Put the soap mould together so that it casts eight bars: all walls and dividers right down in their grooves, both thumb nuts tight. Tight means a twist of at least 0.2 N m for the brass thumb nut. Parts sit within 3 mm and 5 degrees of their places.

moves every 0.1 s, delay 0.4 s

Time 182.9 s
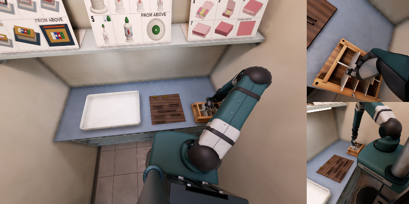C562 R620715348494585447518553583000t535528624i520543616m505536571e594579316

Rt506509498
Rt506505498
Rt507503498
Rt507501498
Rt506501498
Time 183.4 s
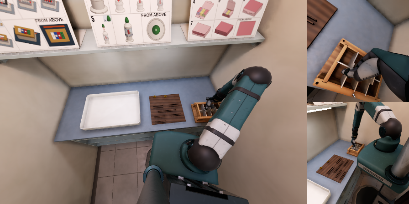C562 R620715348494585447518553583000t546526622i520544618m505536571e594579316

Rt506501497
Rt506501497
R502496501t506501497
R504491501
R502483500502500498500
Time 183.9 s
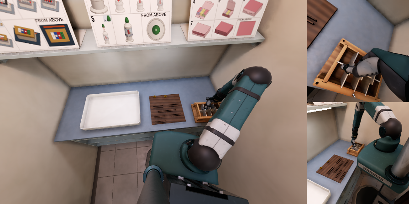C562 R620715348494585447518553583000t556531619i521543618m505536571e594579316

R499477499505499496500
R494478499507495494500
R488483499508490493500
R485488500507488492500
R485490500507487492500
